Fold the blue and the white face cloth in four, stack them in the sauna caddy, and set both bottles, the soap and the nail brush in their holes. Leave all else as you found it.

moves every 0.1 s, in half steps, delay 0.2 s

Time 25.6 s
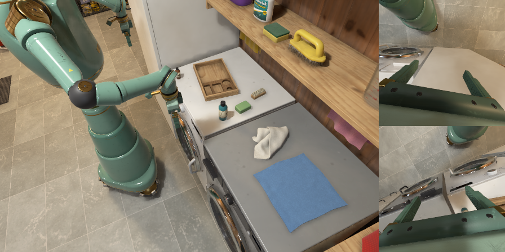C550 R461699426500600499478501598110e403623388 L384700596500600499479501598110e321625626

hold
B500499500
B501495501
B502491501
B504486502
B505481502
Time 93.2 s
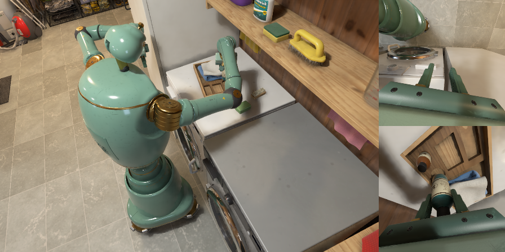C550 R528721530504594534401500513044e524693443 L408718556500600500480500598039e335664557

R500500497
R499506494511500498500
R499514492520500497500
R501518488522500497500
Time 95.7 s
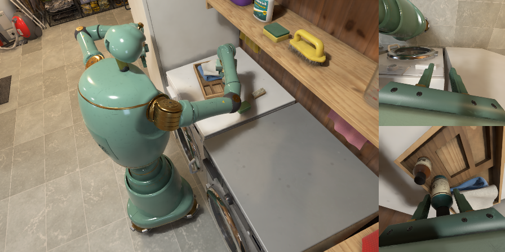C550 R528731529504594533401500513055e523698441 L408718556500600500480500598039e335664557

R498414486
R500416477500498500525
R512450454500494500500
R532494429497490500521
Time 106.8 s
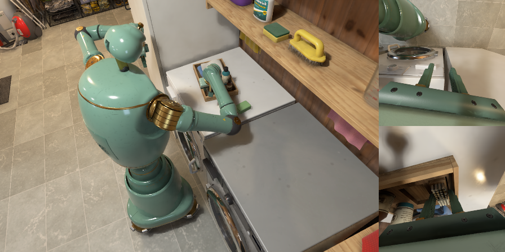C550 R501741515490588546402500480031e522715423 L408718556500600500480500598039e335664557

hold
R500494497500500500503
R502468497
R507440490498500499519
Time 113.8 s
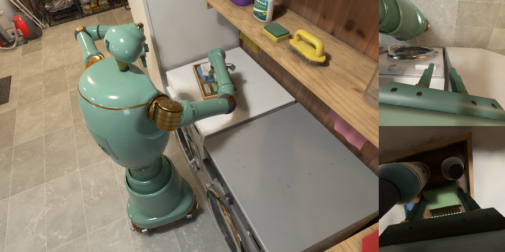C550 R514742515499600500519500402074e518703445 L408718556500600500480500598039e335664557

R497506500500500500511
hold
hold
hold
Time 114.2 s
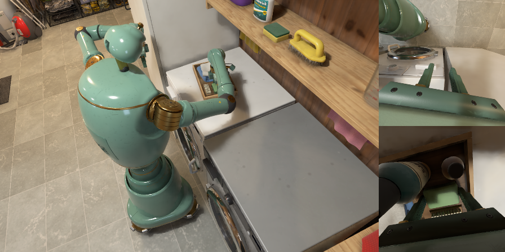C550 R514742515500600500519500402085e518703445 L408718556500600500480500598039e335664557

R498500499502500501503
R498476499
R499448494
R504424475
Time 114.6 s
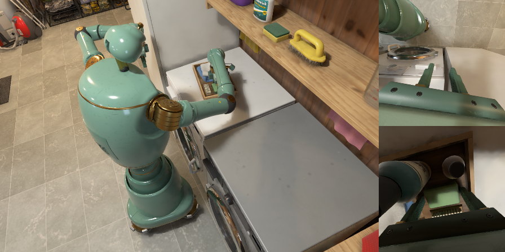C550 R513742515500600500519500402088e518703445 L408718556500600500480500598039e335664557

R510420450
R517424425499500502500
R520432407e550450425
R521434400e546444412
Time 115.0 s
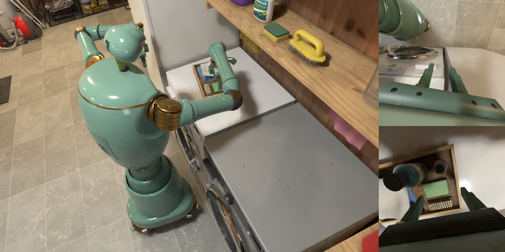C550 R515727509500600501519501402088e524694441 L408718556500600500480500598039e335664557

R522434399e541434406
R523436397
R522438401
R520446415e514440415
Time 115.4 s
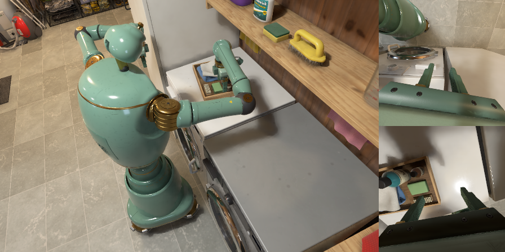C550 R519714488500600501519501402088e534683424 L408718556500600500480500598039e335663557

R514456432
R507474460497500500500
R502490484
hold
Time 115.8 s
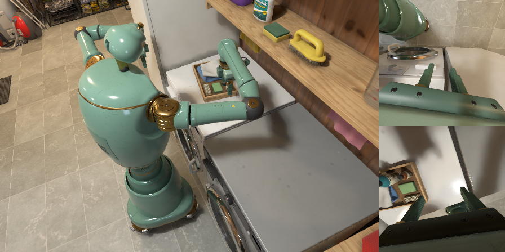C550 R522704472500600501519501402088e537672406 L408718556500600500480500598039e335664557

hold
hold
hold
hold
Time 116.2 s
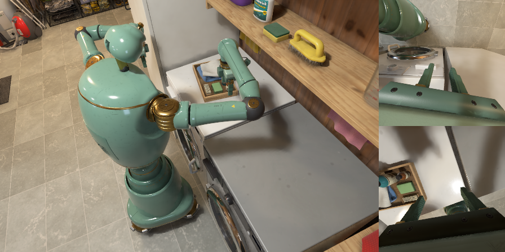C550 R523703472500600500519500402088e537670405 L408718556500600500480500598039e335664557

hold
hold
hold
hold
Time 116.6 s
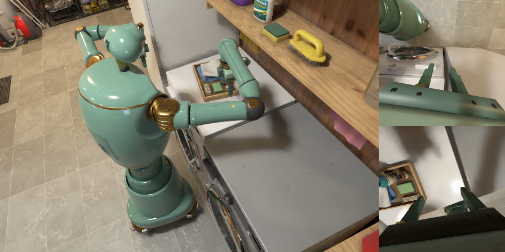C550 R523703472500600500519500402088e538670405 L408718556500600500480500598039e335664557

hold
hold
hold
hold
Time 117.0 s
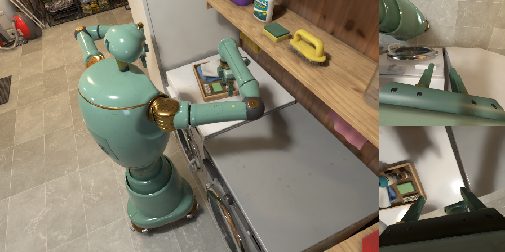C550 R523703472500600500519500402088e538670405 L408718556500600500480500598039e335664557

done
